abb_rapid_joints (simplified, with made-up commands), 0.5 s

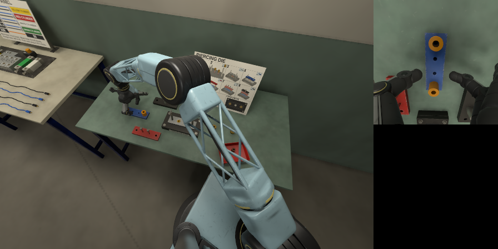R joints -63 61 21 63 -21 59 70, 309 826 57, 0 0 -100, 97 25 0, 57, tips 0 -41 165, 30 124 157, 0 39 167, -30 124 157. Torso joints 486. Camera -3 239 821, 43 27 -86, 53 -85 0
MoveAbsJ [-62.9,60.7,20.7,63.4,-20.9,59.3,69.7], v10, fine, tool0;
g_MoveTo 57.2;
Set_thumb [0.0,-41.0,165.0];
Set_index [30.3,124.5,157.0];
Set_middle [0.0,39.5,167.0];
Set_ring [-30.3,124.3,157.3];
Set_torso [485.5];

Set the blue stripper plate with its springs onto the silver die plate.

MoveAbsJ [-63.1,62.2,20.4,63.6,-21.2,57.5,69.5], v40, fine, tool0;
g_MoveTo 57.3;
Set_thumb [0.0,-41.3,165.0];
Set_index [30.3,123.8,157.6];
Set_middle [0.0,39.1,166.9];
Set_ring [-30.3,124.5,157.7];
